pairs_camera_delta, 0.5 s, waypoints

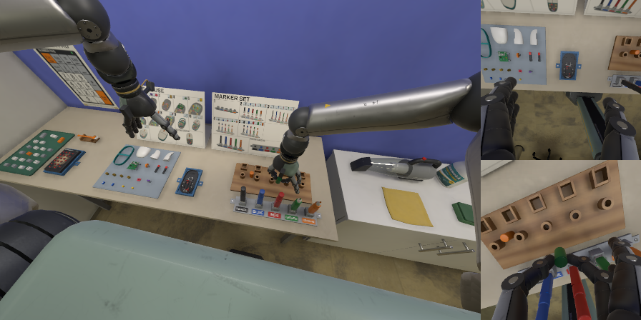R 164 77 667, 0 58 82, 89 37 -26, 15, tips 0 -17 145, 23 78 145, 0 15 146, -23 82 144. L -287 -92 537, 0 58 81, 98 17 -12, 126, tips 0 76 145, 23 -74 147, 0 -74 147, -23 -74 147. Base. Camera 711, 0 -58 -81

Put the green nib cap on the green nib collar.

R: position x=+12 y=-20 z=-62 rotation rx=-0.5 ry=+19.9 rz=+27.8 grip=-15 thumb thumb_x=+0 thumb_y=+10 thumb_z=-4 index index_x=+0 index_y=+0 index_z=+0 middle middle_x=+0 middle_y=-16 middle_z=-6 ring ring_x=+0 ring_y=-1 ring_z=+0 | L: position x=+0 y=+0 z=+0 rotation rx=-0.3 ry=+0.1 rz=-0.1 | base forward=+0 left=+0 turn_left=+0.0
